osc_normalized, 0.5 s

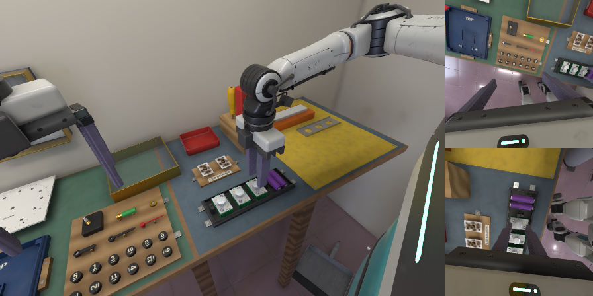R 390 -198 65, 0 0 -100, -93 37 0, 38. L 478 156 243, 0 0 -100, 0 -100 0, 128. Base. Camera 179 126 474, 56 -55 -62, -74 -66 -9

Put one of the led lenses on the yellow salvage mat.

[0.003, 0.007, -0.142, 0.000, 0.000, 0.000, 0.40, 0.000, 0.000, 0.000, 0.000, 0.000, 0.000, -1.00, 0.000, 0.000, 0.000]
